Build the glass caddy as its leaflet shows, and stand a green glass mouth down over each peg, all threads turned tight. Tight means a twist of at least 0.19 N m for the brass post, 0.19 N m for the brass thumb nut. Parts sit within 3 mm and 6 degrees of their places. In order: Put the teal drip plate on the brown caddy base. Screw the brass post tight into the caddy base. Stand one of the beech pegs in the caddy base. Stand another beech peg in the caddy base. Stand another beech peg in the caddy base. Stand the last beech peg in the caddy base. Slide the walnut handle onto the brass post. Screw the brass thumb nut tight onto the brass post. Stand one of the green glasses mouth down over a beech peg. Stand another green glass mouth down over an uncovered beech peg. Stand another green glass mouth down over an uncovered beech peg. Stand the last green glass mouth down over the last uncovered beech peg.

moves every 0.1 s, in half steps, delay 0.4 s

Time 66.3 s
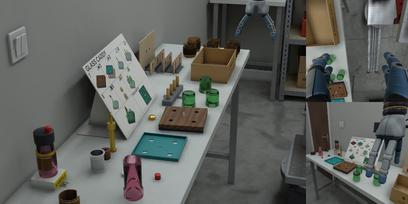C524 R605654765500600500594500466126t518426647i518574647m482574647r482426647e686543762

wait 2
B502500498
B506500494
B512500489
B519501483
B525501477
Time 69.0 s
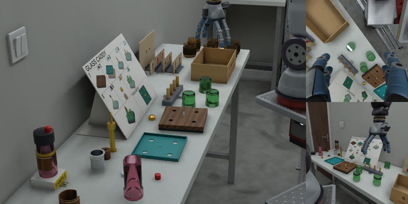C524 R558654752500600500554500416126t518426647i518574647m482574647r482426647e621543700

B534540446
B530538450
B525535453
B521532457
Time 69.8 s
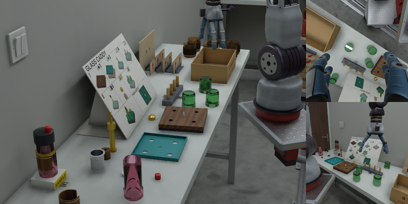C524 R558654748500600500523500403126t518426647i518574647m482574647r482426647e600543678

B506513483
B504509488
B502504494
hold
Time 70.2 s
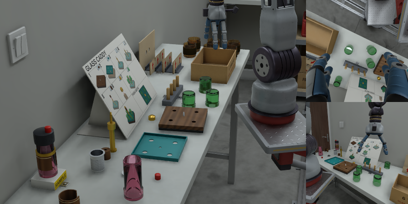C524 R561654748500600500513500401126t518426647i518574647m482574647r482426647e596543674

hold
hold
hold
R488500477500502500500
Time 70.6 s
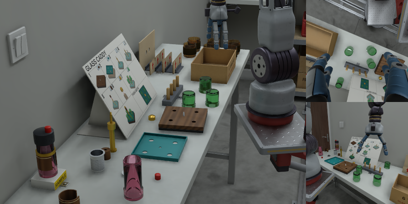C524 R563654748500600500509500400126t518426647i518574647m482574647r482426647e594543673

R472500451500506500500
R460500430500510500500
R455502417500510500500
R451500408500510500500
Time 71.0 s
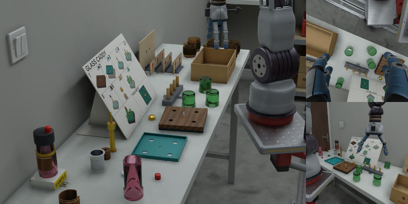C524 R563654747500600500509500400126t518426647i518574647m482574647r482426647e594543673

R448500407498512501500
R448502407498512501500
R448502407498512501500
R448500407498512501500
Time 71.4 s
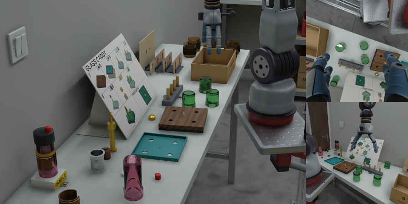C524 R554654732501600501502501400126t518426647i518574647m482574647r482426647e597542665

R448500407498512501500
R450500406498512501500
R448500407498512501500
R448502407498510501500
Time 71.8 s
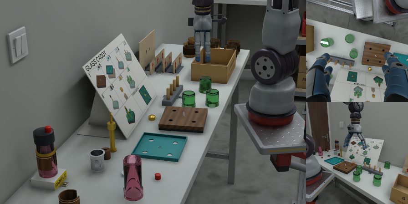C524 R542654712501600501493501400126t518426647i518574647m482574647r482426647e602542658

R446502408498510501500
R447500410498512501500
R450500411498512501500
R457500423496510502500
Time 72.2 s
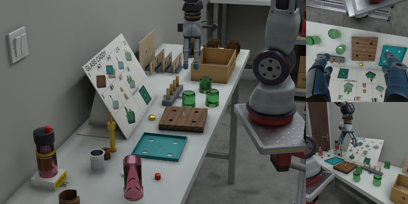C524 R531654692501600501484501401126t518426647i518574647m482574647r482426647e604542657

R465500441496508502500
R479500468498504501500
hold
R500500500
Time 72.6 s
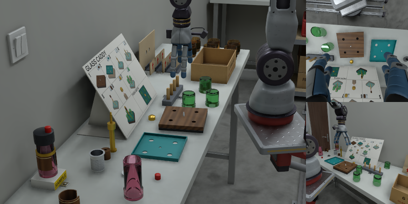C524 R521655672501600501476501403126t518426647i518574647m482574647r482426647e600542659

hold
hold
R498508501e500508500
R498522501e497522499
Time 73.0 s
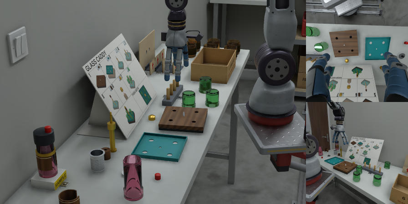C524 R517655667500600500474500403126t518426647i518574647m482574647r482426647e597542660

R496536500e497536497
R497546499e497542497
R500556500e493544499
R501550502e495542498
R500542500e499542498
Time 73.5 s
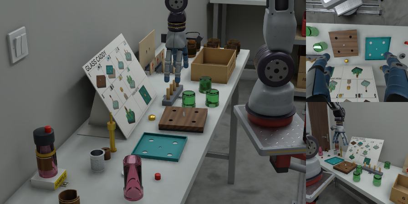C524 R517657667500600500474500403126t518426647i518574647m482574647r482426647e597544660

R500540500e501542497
R502544499e501542497
R502542499e501542497
R502540499e504542498
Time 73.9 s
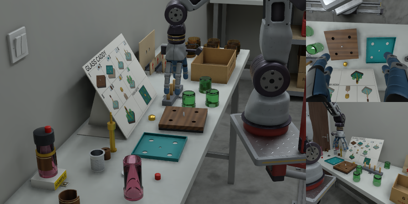C524 R516668667500600500474500403126t518426647i518574647m482574647r482426647e595553659

R501538502e504542498
R503532501e508542499
R502518499e510530498
hold
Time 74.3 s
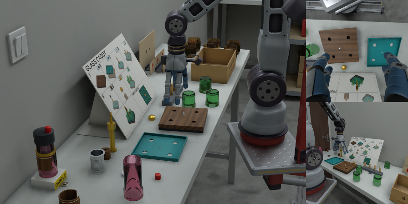C524 R517677667500600500474500403126t518426647i518574647m482574647r482426647e595562659

R500500500
hold
hold
hold
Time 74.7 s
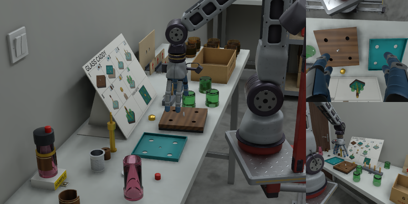C524 R517683667500600500474500403126t518426647i518574647m482574647r482426647e597570658

Rt500498499i500502499m500502499r500498499
Rt500491495i500509495m500509495r500491495
Rt500482488i500519489m500519489r500481489
Rt500476484i500524485m500524485r500476485
Rt500481485i500520486m500520486r500480486
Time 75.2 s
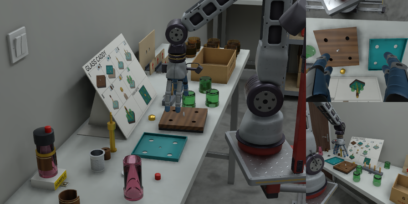C524 R517683667500600500474500403126t518426647i518574647m482574647r482426647e597570658

Rt500490491i500512491m500512491r500488491
hold
Rt500500499
hold
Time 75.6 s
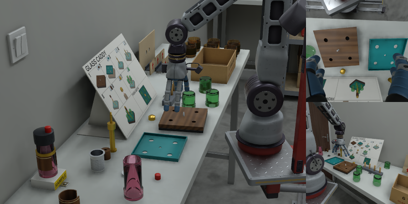C524 R517683667500600500474500403126t518404633i518594635m482594635r482406635e597570658

R496506491t500504503i500496503m500496503r500504503
R488514477t500502502i500497503m500497503r500503503
R477524458t500509507i500486510m500486510r500514510
R467532440t500502502i500498501m500498501r500502501
R462538427t500504502i500496502m500496502r500504502
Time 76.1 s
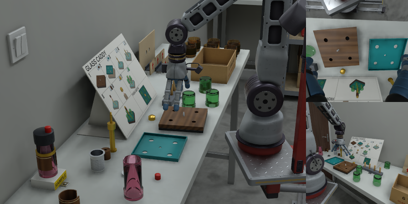C524 R517683667500600500474500403126t518399627i518602629m482602629r482398629e597570658

R462542423t500511506i500485507m500485507r500515507
R463542425t500499499i500502498m500502498r500498498
R462542429
R469542439
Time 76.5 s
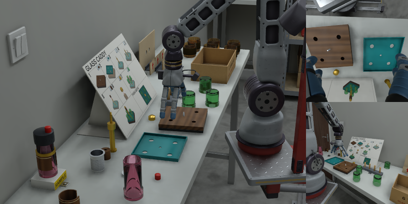C524 R513688658500600500474500403126t518406632i518593636m482593636r482407636e589570659

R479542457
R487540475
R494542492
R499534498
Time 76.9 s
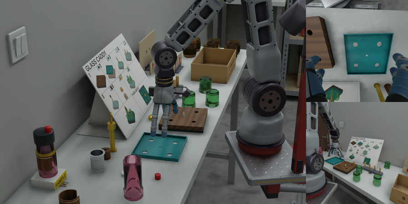C524 R504697642500600501474501403126t518407633i518592635m482592635r482408635e574572655

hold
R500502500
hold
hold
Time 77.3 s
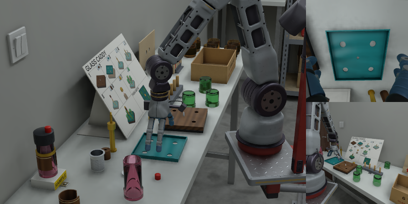C524 R501706636500600500474500403126t518404631i518596633m482596633r482404633e564574651

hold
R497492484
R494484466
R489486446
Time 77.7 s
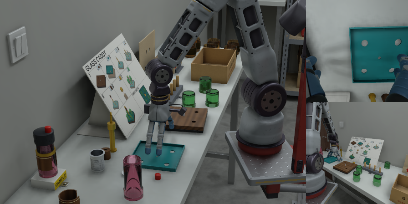C524 R501708636500600500474500403126t518404631i518596633m482596633r482404633e562575651

R487496436
R488510442
R491516460
R496512480
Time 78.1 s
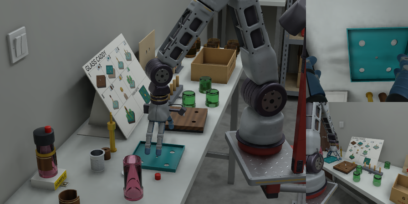C524 R500707632500600500474500403126t518404631i518596633m482596633r482404633e563575650

R499504494
hold
R500500500
hold
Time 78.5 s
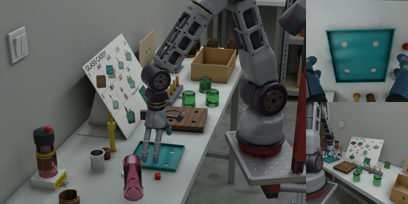C524 R498708621500600500474500403126t518404631i518596633m482596633r482404633e559576645

R499504498
R499510498
R499512498
R499512498
R499512498
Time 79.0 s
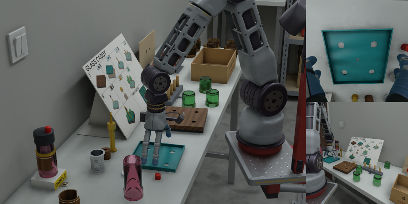C524 R498708620500600500474500403126t518404631i518596633m482596633r482404633e558577645

R500512500
R502510499
R500510500
R500508500
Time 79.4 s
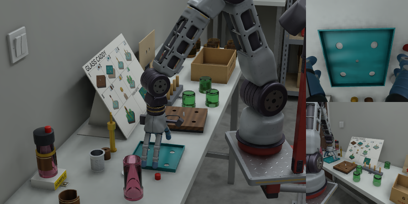C524 R497711620500600500474500403126t518404631i518596633m482596633r482404633e557577644

hold
hold
Rr500501500
Rt500503503i500496502m500496502r500504502
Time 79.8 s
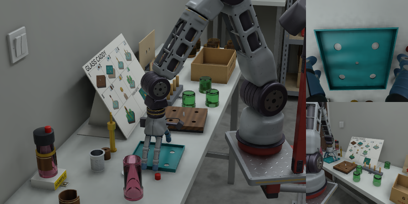C524 R498713619500600500474500403126t518404631i518596633m482596633r482404633e555578643

Rt500507506i500492505m500492505r500508505
Rt500510508i500489507m500489507r500510507
Rt500510508i500490507m500490507r500505504
Rt500504503i500495504m500495504r500505504
Rt500501500i500497502m500497502
Rt500505501i500490504m500490504r500511505
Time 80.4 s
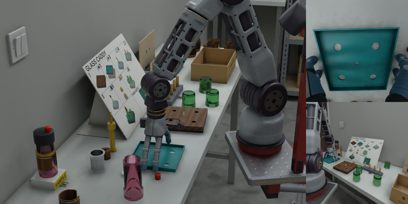C524 R498713619500600500474500403126t518407634i518593634m482593634r482408635e555578643

Rt500509504i500483507m500484507r500517507
R501490502t500510505i500483507m500483507r500519508
R503474507
R511460526t500509504
R521454548500498500500
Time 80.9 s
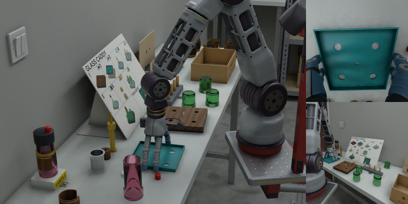C524 R498713619500600500474500403126t518413638i518587639m482587639r482412639e555578643

R528460569
R534470583500498500500
R538478591
R538482592502498499500
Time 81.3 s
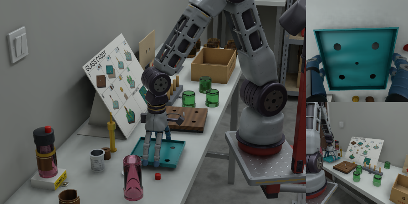C524 R499708622500600500474500403126t518414639i518586639m482586639r482413639e559576646

R538486592502496499500
R538488592
R538490592502498499500
R538490592503498501500
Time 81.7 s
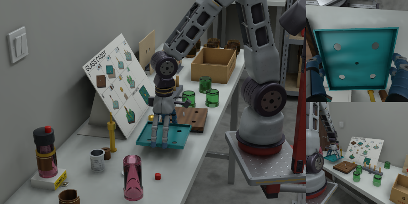C524 R506701639500600499475499403126t518414639i518586639m482586639r482413639e572572654

R538492591503498501500
R538492591502498499500
R534496583502498499500
R530498574502498499500
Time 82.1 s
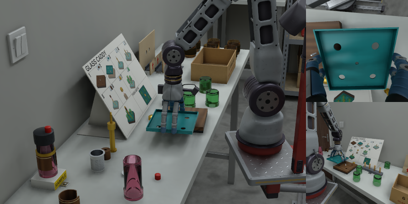C524 R514699658500600499477499403126t518414639i518586639m482586639r482413639e583570659

R521510552
R510522528
R502522510
hold
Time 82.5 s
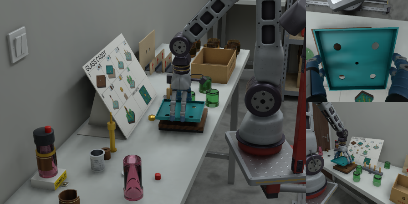C524 R522697677499600499479499402126t518414638i518586639m482586639r482413639e590570659

R500502500
hold
hold
R497502499
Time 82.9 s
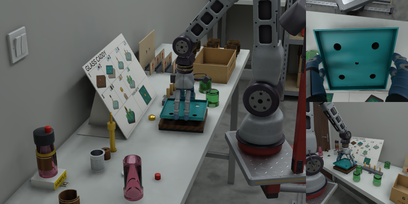C524 R525701684500600499480499402126t518414638i518586639m482586639r482413639e588570661

R496504500
R496508500
R497510499
R500510500
R500510500
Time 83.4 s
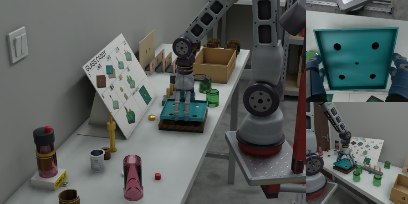C524 R525701684500600500480500402126t518414638i518586639m482586639r482413639e587570661

R500510500
R500510500t500510504i500485506m500485506
R500510500
R500510500
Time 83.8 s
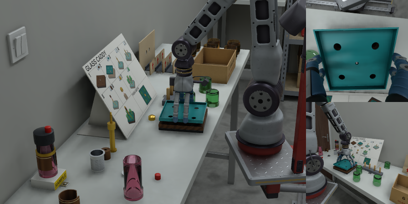C524 R525703684500600500480500402126t518414638i518586639m482586639r482413639e585570662

R500508500
hold
R500500500
hold
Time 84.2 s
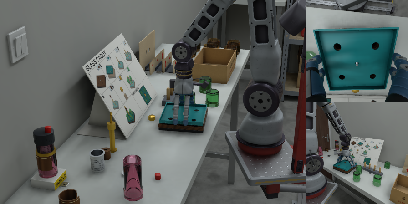C524 R525705684500600500480500402126t518414638i518586638m482586639r482413639e582571662

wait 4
Rt500507504i500488506m500489506r500513506
Rt500502501i500496502m500496502r500504502
Rt500500499i500501500m500500499r500499500
Rt500499499i500501499m500500499r500499499
Rm500501499
Rt500499499i500501499r500500499
Rt500497498i500503498m500503498r500497498
Rt500496497i500504498m500504498r500496497
Ri500503498r500496497
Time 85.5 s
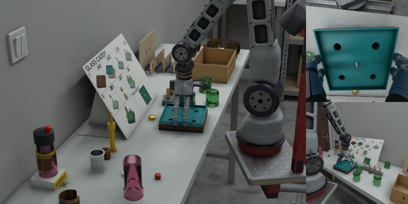C524 R525706684500600500480500402126t518412637i518589637m482588637r482412637e582571663

Rt500498498i500502498m500503498r500496497
R500496500t500498499i500502499
R500482500t500498499i500502499
R500466500
R500456500
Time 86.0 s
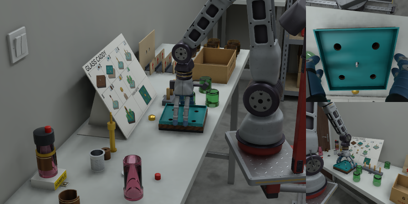C524 R525706684500600500480500402126t518409634i518592635m482592635r482408635e582571663

R502456499
R500470500
Rm500502500
R500500500
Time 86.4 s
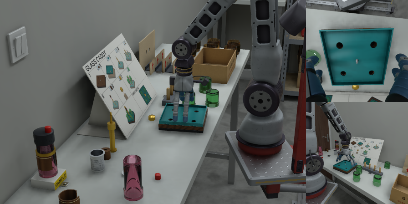C524 R525701684500600500479500402126t518407633i518594634m482593634r482407634e585570661

Rm500501500
B499499501
B496492510
B491478526
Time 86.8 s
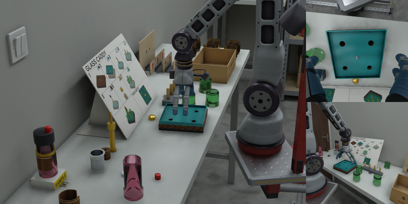C524 R525696684500600500479500402126t518407633i518594634m482594634r482407634e591570659

B484464543
B479456553
B477455555
B478462548
B483474534
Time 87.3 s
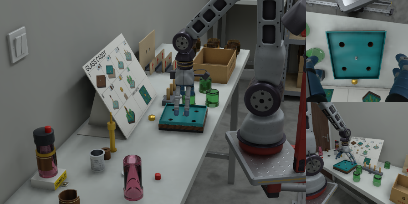C524 R525696683500600500483500401126t518406633i518594634m482594634r482407634e592570661

B492489516
hold
hold
hold
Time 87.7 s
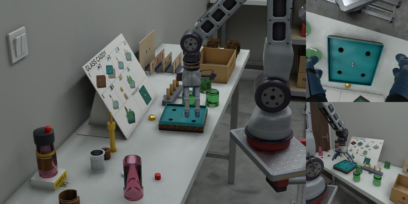C524 R532696680500600500498500400126t518406633i518594634m482594634r482407634e601570668

hold
hold
R491490494500496500500i500499500m500501499r500502501
R477480486500492500500t500504503i500495503m500497501r500505504
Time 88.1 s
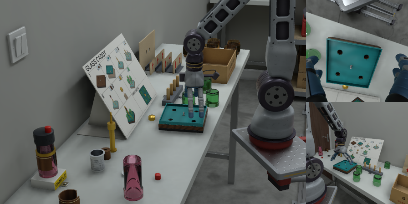C524 R533696679500600500501500400126t518406633i518594634m482594634r482407634e603570669

R458474472500484500500t500507506i500492505m500493504r500509506
R442472463500478500500t500510508i500490508m500490507r500511508
R432470457500472500500t500510508i500489508m500489508r500512508
R428470455500468500500t500511507i500489507m500488508r500511507
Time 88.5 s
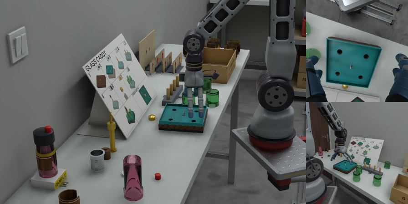C524 R532695679500600500502500400126t518406633i518594634m482595634r482407634e603570669

R430472455500468500500t500511506i500488506m500488507r500512505
R434476456498468500500t500510503i500488503m500488504r500512502
R436476458498466500500t500507501i500488502m500488502r500511501
R437478462500466500500t500505500i500490501m500490501r500510500
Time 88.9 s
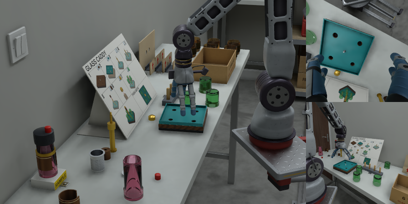C524 R521689672500600500517500402126t518416641i518584641m482586640r482418642e597570669

R439478461500466500500t500503500i500491500m500491500r500509500
R441478461498468500500t500505500i500490500m500490500r500510500
R442478463498468502500t500507500i500489500m500489500r500511500
R439478461500466502500t500509500i500489500m500489500r500511500
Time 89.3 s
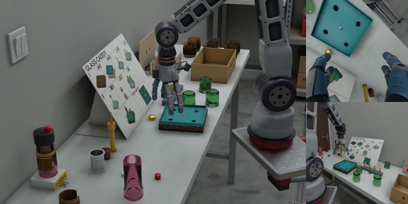C524 R506684662500600500541500409123t518429647i518569647m482570646r482433647e587572668

R437478462500466500500t500510500i500489500m500489500r500511500
R437478460500468500500t500509500i500489500m500489500r500511500
R434476458498468500500t500509500i500489500m500489500r500510500
R432476457498466500500t500509500i500495500m500495500r500505500
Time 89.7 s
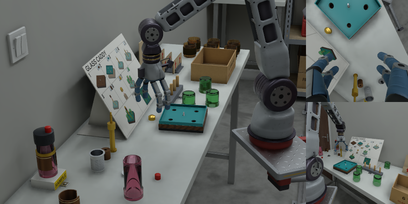C524 R493679654500600500562500421105t518436647i518557647m482558647r482445647e577574665

R430478455500468500500t500509500i500495500m500495500r500504500
R430478455500472502500t500509500m500496500
R437482460500476502500t500498500i500498500m500498500
R449490468500482500500t500503500i500491499m500491499r500508499
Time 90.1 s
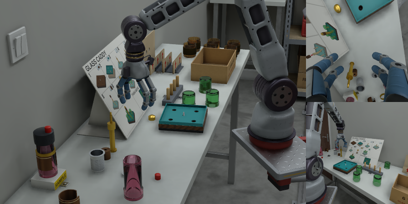C524 R480674645500600500579500439079t518448647i518543647m482545647r482458647e567577661

R467508478500490500500t500501500i500499500m500499500r500501500
R484522489t500505500r500499500
R495516497t500501499i500502500m500501500r500498500
R500506500498500500500t500504499i500494499m500493499r500506499
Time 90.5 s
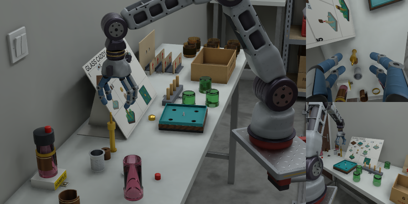C524 R465669636500600501591500458066t518457647i518539647m482540647r482461647e555583657

Rt500501500i500501500m500501500r500499500
Rt500502500m500502500
R500504500i500499501m500499501r500501501
R498518502t500505500i500493500m500493500r500506500
